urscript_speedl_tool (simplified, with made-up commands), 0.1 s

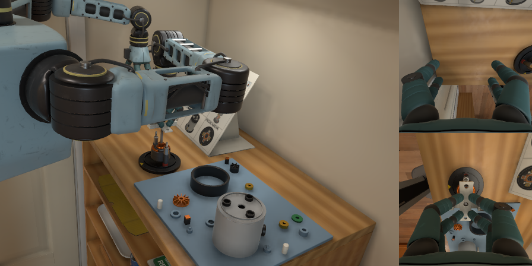R -61 433 945, -1 100 -1, 85 1 53, 7, tips 18 -10 130, 19 13 130, -19 12 130, -19 -12 129. L -171 417 1192, 0 100 -1, 52 -1 -85, 91, tips 18 53 131, 19 -54 131, -19 -53 131, -19 53 131. Base. Camera 577, 5 44 90, 99 -10 0

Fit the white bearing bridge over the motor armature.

right: speedl(in_tool([0.002, 0.003, 0.071, -0.01, -0.01, -0.04]), a=5)
right: rq_move(255)
right: set_thumb([0.000, 0.000, 0.000])
right: set_index([0.000, 0.000, 0.000])
right: set_middle([0.000, 0.000, 0.000])
right: set_ring([0.000, 0.000, 0.000])
left: speedl(in_tool([0.000, 0.000, 0.000, 0.00, 0.00, 0.00]), a=5)
left: rq_move(47)
left: set_thumb([0.000, 0.000, 0.000])
left: set_index([0.000, 0.000, 0.000])
left: set_middle([0.000, 0.000, 0.000])
left: set_ring([0.000, 0.000, 0.000])
set_base([0.000, 0.000, 0.00])
